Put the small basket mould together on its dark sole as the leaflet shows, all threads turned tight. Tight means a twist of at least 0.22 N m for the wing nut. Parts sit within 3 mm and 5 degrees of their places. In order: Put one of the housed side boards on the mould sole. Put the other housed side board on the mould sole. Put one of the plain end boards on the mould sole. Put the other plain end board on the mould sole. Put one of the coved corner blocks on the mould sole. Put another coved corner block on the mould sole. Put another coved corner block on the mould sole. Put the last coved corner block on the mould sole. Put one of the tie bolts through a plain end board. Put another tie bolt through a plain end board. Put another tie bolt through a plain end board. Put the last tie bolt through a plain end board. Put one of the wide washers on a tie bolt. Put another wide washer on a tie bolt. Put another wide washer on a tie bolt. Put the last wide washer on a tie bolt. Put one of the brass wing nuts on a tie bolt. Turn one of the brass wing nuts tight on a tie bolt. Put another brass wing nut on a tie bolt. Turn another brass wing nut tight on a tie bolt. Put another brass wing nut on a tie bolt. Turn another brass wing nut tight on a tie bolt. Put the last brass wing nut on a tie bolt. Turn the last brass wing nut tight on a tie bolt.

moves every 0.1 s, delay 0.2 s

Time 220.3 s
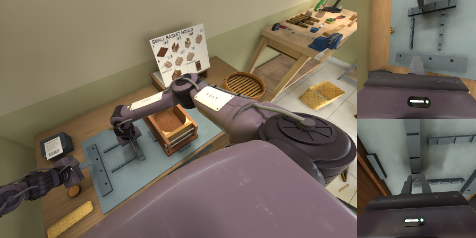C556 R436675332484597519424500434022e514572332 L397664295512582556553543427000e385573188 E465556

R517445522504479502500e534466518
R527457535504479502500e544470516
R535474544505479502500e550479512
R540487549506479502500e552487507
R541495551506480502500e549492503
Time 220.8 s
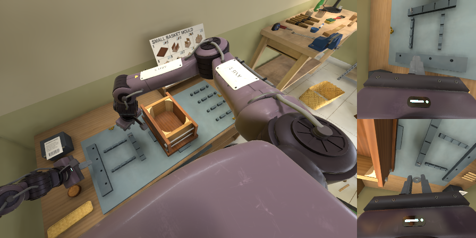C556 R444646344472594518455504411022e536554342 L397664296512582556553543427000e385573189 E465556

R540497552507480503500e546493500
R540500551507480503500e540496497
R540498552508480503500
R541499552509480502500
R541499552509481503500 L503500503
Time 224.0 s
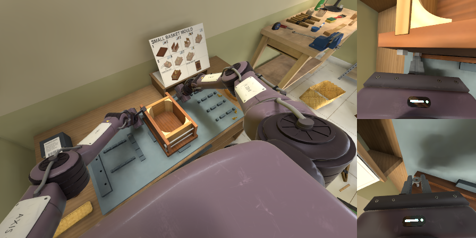C556 R492679409441580515550550430022e553575338 L441681373507579561551550430000e433587264 E465556

R499499497
R495499494
R491499490
R492498491
R495498494
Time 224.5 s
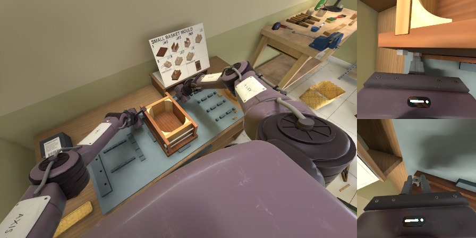C556 R490680407441580515551550430022e553575338 L441681373507579561551550430000e433587264 E465556

R497498497
R497498496
R498498496
R499498498
hold
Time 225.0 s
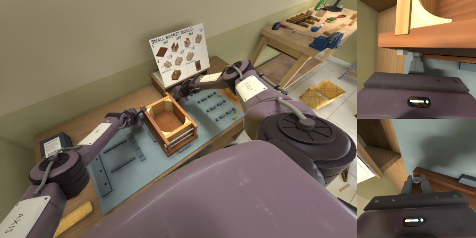C556 R487680405441580515551550430022e553574338 L441681373507579561551550430000e433587264 E465556

hold
hold
R499499497
R498499497500500500510
R499498497
hold
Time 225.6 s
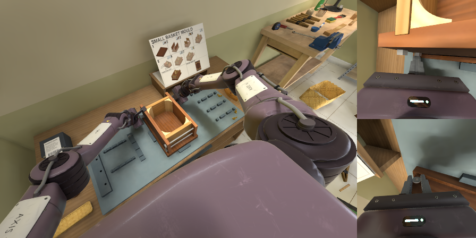C556 R487680405441580515551550430022e553574338 L441681373507579561551550430000e433587264 E465556

hold
hold
hold
R509492499 L498496494
R516484500 L492494489
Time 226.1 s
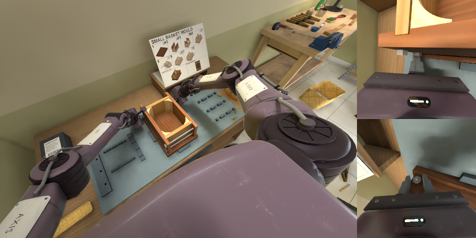C556 R487680405441580515551550430032e553574338 L441681373507579561551550430000e433587265 E465556

R515479500 L486493482
R508474499499501499500 L484493475
R504461498494509498500 L478492464
R501448498488517497500 L474490454499500499500
R494443491486521496500 L470488446
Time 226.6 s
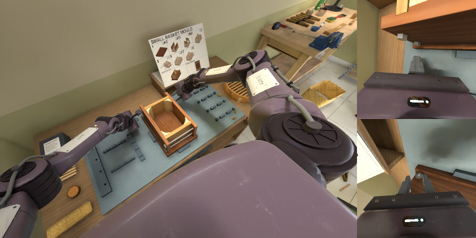C556 R492667405443581515547547425032e563563339 L433678362508579561551550430000e413584255 E465556

R483444480485524495497e504469502 L469488441498500498500
R471457468485526495497e495477503 L467488440
R459475459486526495500e482489505 L466488440498501499500
R453490454487526495500e471498507 L466489440498501498500
R451496453488527495500e462500508 L466489440498500498500
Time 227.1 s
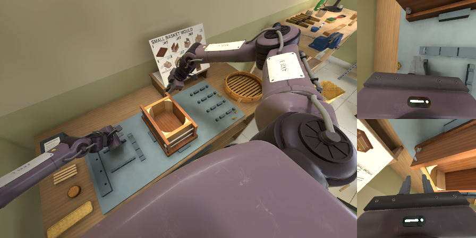C556 R481643394457589515509521403029e565550340 L417671332509580559552547428000e388576229 E465556

R451500452489528495500e455503508 L466489440498500499500
R452500451490528495500e449504505 L467488440498501499500
R453500451491528496500e444506502 L472490448
R453499452492529496500e438507497 L479493462499500499500
R453503453493529495500e433511490 L488496478
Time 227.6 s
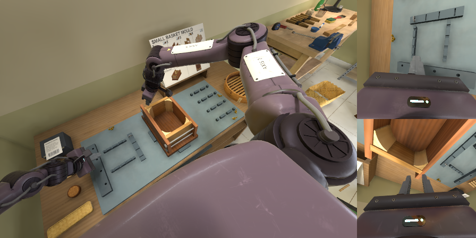C556 R455642368474595515460503409029e543551343 L400665301511582557552544427000e381566199 E465556

R453507455494529495500e430513482 L496499492
R458520459495525496500e435518476 L500499499
R466536465497520497500e446525472
R478552475498512499500e460533473
R489560487499505500500e472536474
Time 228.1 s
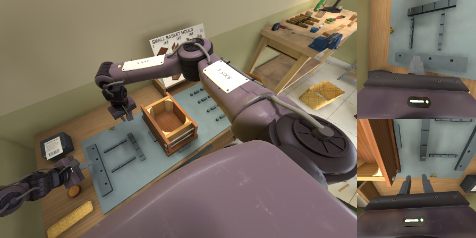C556 R432652345490598514421501438029e510559333 L397664295512582556553543427000e382564194 E465556

R499556496e481532478
R502543500
R502526501
R502513500501499501500
R502505500
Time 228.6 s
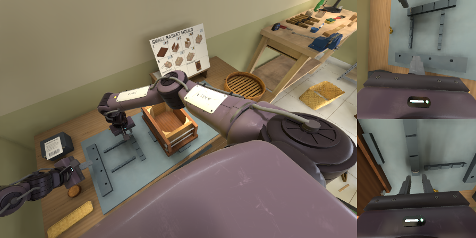C556 R428678341491599514419500442029e501574322 L397665295512582556553543427000e382564194 E465556

R502502500
hold
hold
hold
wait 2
R503499500
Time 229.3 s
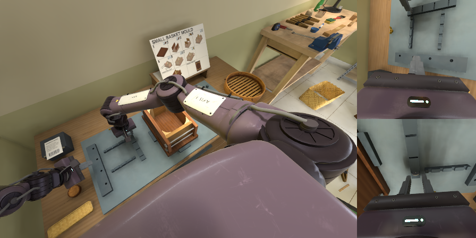C556 R428680341490598514419500442029e500575322 L397665295512582556553543427000e382564194 E465556

R504499501
hold
hold
hold
R502510499
R501521500
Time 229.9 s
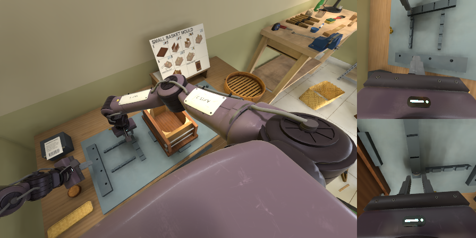C556 R429680342490598514419500442029e501575322 L397665295512582556553543427000e381564194 E465556

R502521499
R502513500
R502506500 L501499500
hold
hold
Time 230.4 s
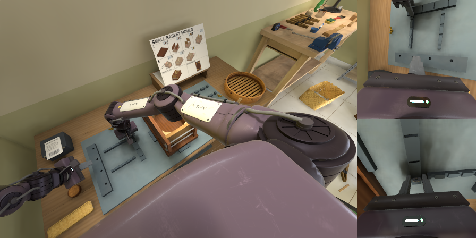C556 R429688342490599514419500442029e498581317 L397665295512582556553543427000e382564194 E465556

R502498499500501501471
hold
R502499499500500500500
hold
hold
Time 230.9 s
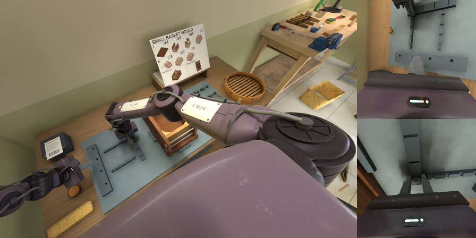C556 R428688342490598514418500442022e498581317 L397665295512582556553543427000e381564194 E465556

hold
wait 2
R502491499
R502480499500498500500
R502460500500491500500
R503444500500484501500e515463528
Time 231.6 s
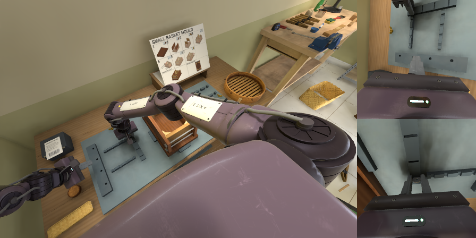C556 R428684342490598514419500441022e500579320 L397665295512582556553543427000e382564194 E465556

R506436504501479501500
R511437508501477501500
R521446519502477501500
R532458531502477501500e536469521
R539475539502477501500e540478517
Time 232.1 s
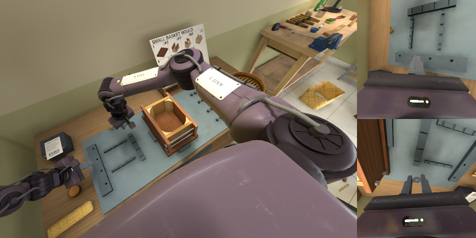C556 R433654346483598512447501415022e514558336 L397665295512582556553543427000e382564194 E465556

R544488543503478502500e543485513
R546496545503478502500e542490511
R546498545504478502500e538493507
R545499544504478502500e532494504
R545500544505478502500 L504500503
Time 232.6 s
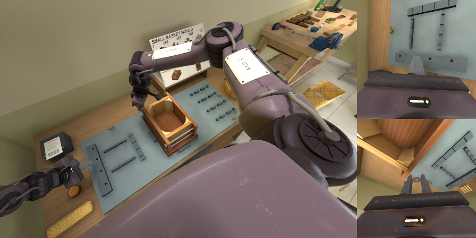C556 R455647370475597508487505401022e538549342 L397664295512582556553543427000e381564194 E465556

R545499545505478503500 L515500525502500502500
R546499545505478503500 L528500549503499504500
R546501546506478503500 L536500560503499505500
R545506545507478503500 L536500561504499505500
R539519538507478503500e496523500 L535499560505498505500
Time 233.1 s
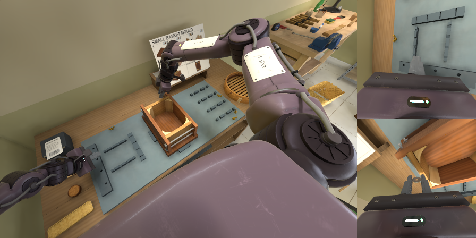C556 R479647395467594505528515405022e551548343 L407665313508580559551548428000e382569210 E465556

R531532529507479503500 L535499558504498505500
R518536516505484502500 L535499558504499505500
R507530505504490501500 L534499559504499505500
R501520499 L534499559504499505500
R500509497 L533499557504499505500
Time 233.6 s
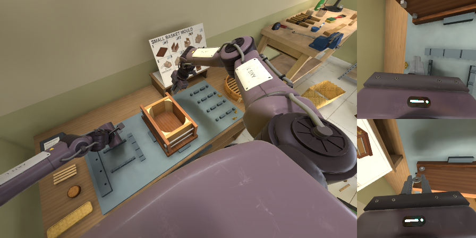C556 R492662409462592502556525421022e546561341 L425665346499576565548557433000e395577239 E465556

R500502497 L530499549504499504500
L524499539504499504500
L515498523
R499498497500499500500 L507498508
L503499502
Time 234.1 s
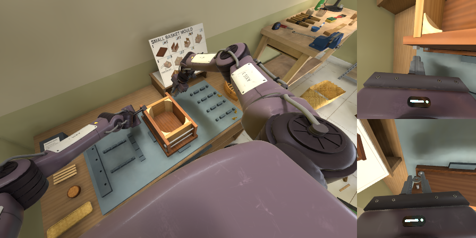C556 R492665409462592503556525421022e545563341 L439665371493572569545564438000e416581259 E465556

L504499502
L504499501
L502499499
hold
hold
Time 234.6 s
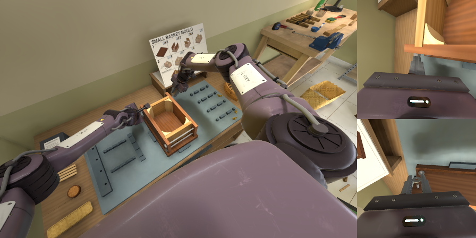C556 R492665409462592502557525422022e544563341 L441665373492572569545564438000e419582261 E465556

hold
hold
R500498496
R499498495
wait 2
R494498493
R490498489
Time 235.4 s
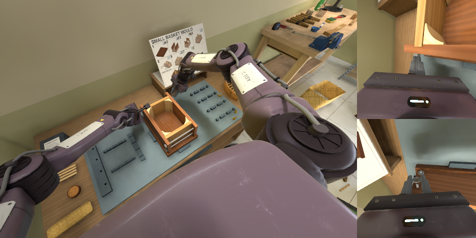C556 R492665408462592502557525422022e545563341 L441665373492572569545564438000e419582261 E465556

R492498491
R495498494
R496498495
R497499495
hold
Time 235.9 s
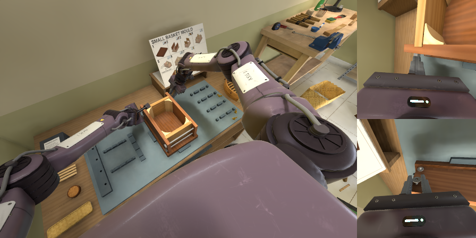C556 R488665405462592502557525422022e546562341 L441665373492572569545564438000e419582261 E465556

hold
hold
R499498497
R498498496500500500510
hold
hold
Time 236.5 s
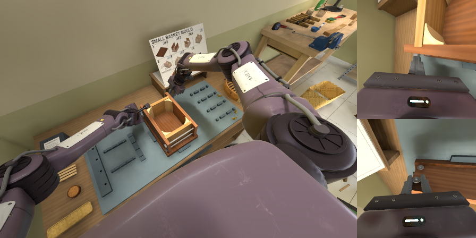C556 R487665405462592502557525422022e546562341 L441665373492572569545564438000e419582261 E465556

hold
R500499498
hold
hold
hold
R507490500 L496497495
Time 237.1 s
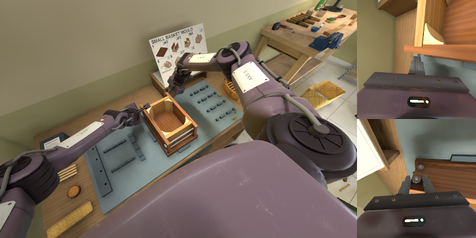C556 R487665405462592502557525422032e546562341 L441665373492572569545564438000e419582261 E465556

R514483502 L492495491
R514485501 L489493488
R512489498 L489490483
R523486496 L484482469
R537482495 L479475456
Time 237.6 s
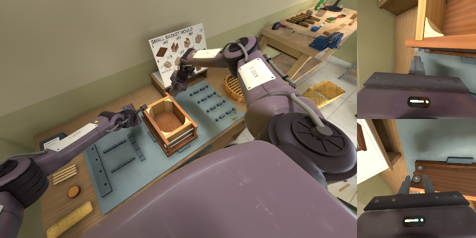C556 R492659406462592502557526422032e551558342 L437663368493572569545564438000e411580256 E465556

R544480493 L478472449
R543480493 L480472449
R534484495 L484477460
R523490496 L488485473
R511495498 L493494487
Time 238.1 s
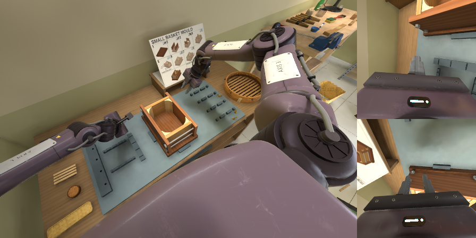C556 R513650404461592503557526422032e569551339 L427649345492572569545565438000e390570237 E465556

hold
L500500499
hold
hold
hold
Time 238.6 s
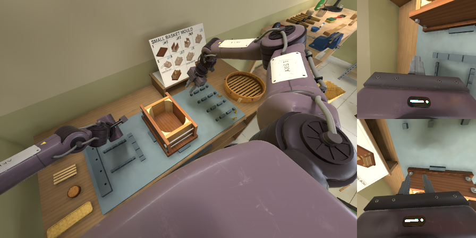C556 R516649404462592502557525422032e571550338 L426648341493572569545564438000e389569233 E465556

L499499497
L497499497
R499499499
hold
hold
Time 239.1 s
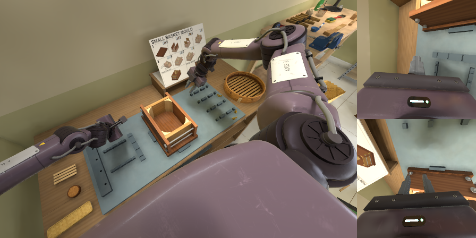C556 R516649404462592502557525422032e571550338 L425647341493572569545564438000e388569233 E465556

R500497498
R500491498
R500486498
R500489498
R500495498
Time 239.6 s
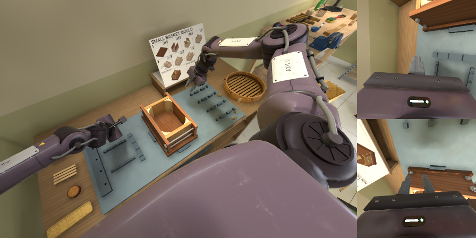C556 R516646404462592502557525422032e572549338 L425647341493572569545564438000e388569233 E465556

hold
hold
hold
L500499498
R500499498
hold
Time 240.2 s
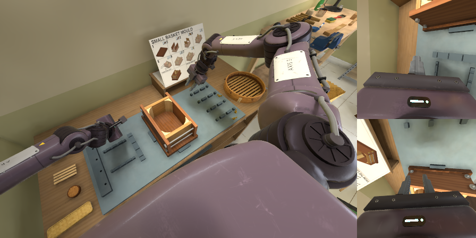C556 R516645404462592502557525422032e572548338 L425647341493572569545564438000e388569233 E465556

hold
B500501501
B500502510
B500504525
B501507541
B501509554
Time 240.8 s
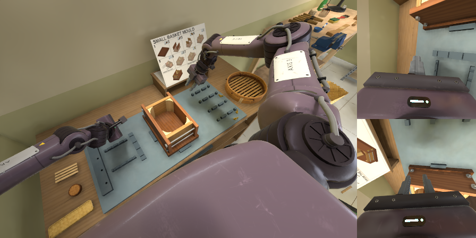C556 R515645404461592502557525422032e571548337 L425647340492572569544564438000e387569233 E465556

B501511563
B500511566
R501499498 B500511564
B500509556
B501507544
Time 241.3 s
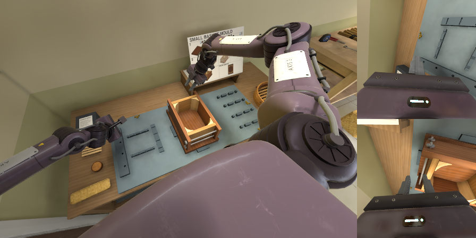C556 R516645404462592502557525422032e573548337 L425648340493572569545564438000e389569233 E465556

B501505529
B500502513
hold
hold
hold
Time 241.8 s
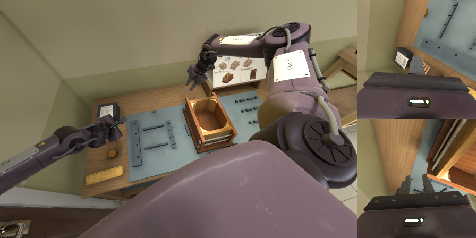C556 R516645404462592502557525422032e573548338 L426647341493572569545564438000e389569233 E465556

hold
hold
R499481498 L499499498
R500467498e503492498
R501475498e500496499
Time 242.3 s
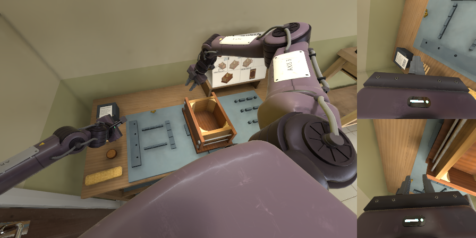C556 R516643404462592502557525422032e573547337 L425647340493572569545564438000e388569233 E465556

R501491497e498501502
hold
hold
hold
hold
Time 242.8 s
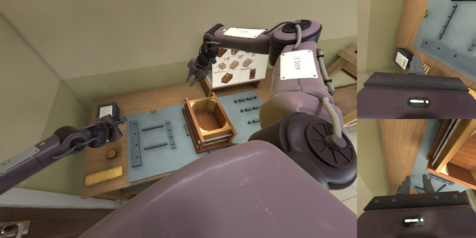C556 R516637404462592502557525422032e574546337 L425648341493572569545564438000e388569233 E465556

hold
R498499498502497500500
R493500499504493500500
R488500499506488500500
R483500498509483499500e489503504 L499500499
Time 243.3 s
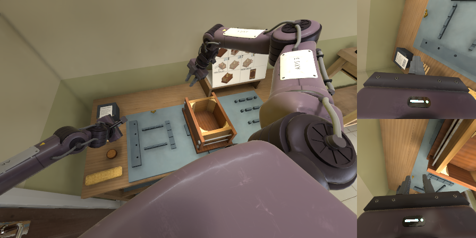C556 R514637404461592503561528425032e574546337 L425647341492572569545564438000e388569233 E465556

R478500498511479499500e488505505
R473500497513475499500e487507506
R470500496515472499500e487506506
R467500495517469499500e485504505
R464500494518467499500e483505505
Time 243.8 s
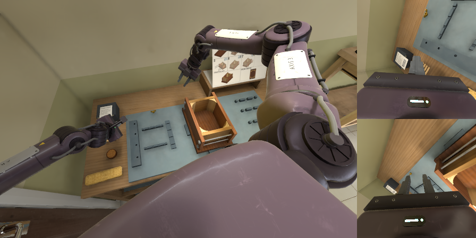C556 R502637404461592506585539464032e569548338 L425647341493572569545564438000e388569233 E465556

R461499493519465499500e483509506
R460499492520465499500e483508505
R460499491520465499500e483508505
R461497489520466499500e484509504 Le501501502
R463497488520468499500e485509504
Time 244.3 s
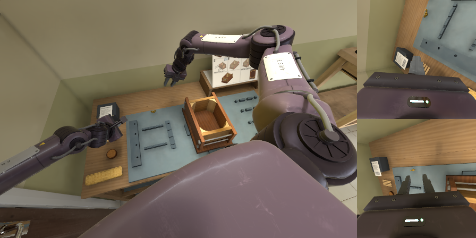C556 R481637401456589512585537538032e562550341 L426646341493572569545564438000e388569233 E465556

R465496488519471499500e484508504
R468498487517473499500e486510501
R471496489516476500500e487507502
R475497490514480499500e488508501
R480497491511484499500e488508501
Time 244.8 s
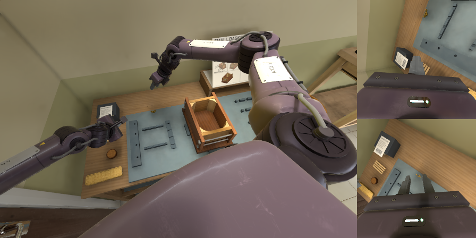C556 R462637395450585517551514585032e557556342 L426648341493572569545564438000e388569233 E465556

R485497492509488500500e490505502
R491496494506492500500e493502501
R497499496503496500500
R499498498
hold
